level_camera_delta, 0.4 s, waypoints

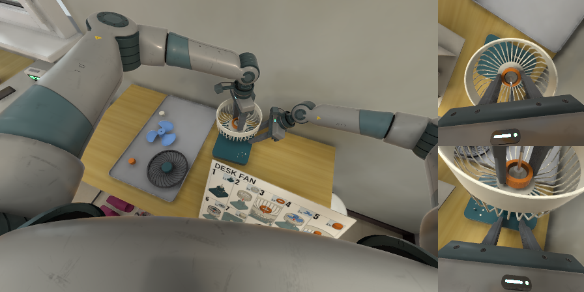R 155 683 442, -58 80 12, 20 0 98, 46. L 80 589 452, 0 100 0, -27 0 96, 52. Base. Head 6 60. Camera 1508, 0 87 50, 100 0 0

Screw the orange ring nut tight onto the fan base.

R497513500500500499501 L500502501500501500512 B500500500
